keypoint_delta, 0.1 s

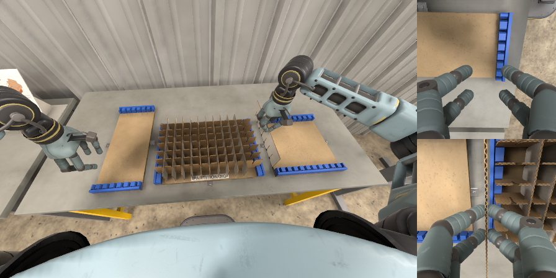R 229 441 347, 1 100 0, -100 1 -8, 0, tips 18 -7 130, 19 7 131, -19 7 131, -19 -7 131. L -374 413 191, 0 100 0, 9 0 -100, 34, tips 19 25 131, 19 -25 131, -19 -25 131, -19 25 131. Base. Head -4 57. Camera 594, 0 84 54, 100 0 0

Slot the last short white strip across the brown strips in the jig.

R455502496499501500499501500t500511495i500482490m500483490r500518490 L500500500t500500500i500500500m500500500r500500500 B500500500
